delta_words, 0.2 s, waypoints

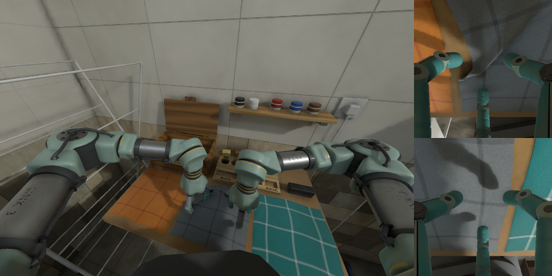R 118 501 268, 0 100 1, 68 0 -73, 59, tips 0 -37 147, 32 18 147, -32 19 147. L -46 499 318, 0 100 0, 97 0 23, 60, tips 0 38 147, 33 -19 147, -33 -19 147. Base. Head -3 33. Camera 532, 0 55 83, 100 0 0

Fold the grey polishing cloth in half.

R right 1 tipaway 0 open 1t500500500i501501500m500500500 L left 1 up 1 ccw 1 open 1t500501500i500500500m500500500 B500500500
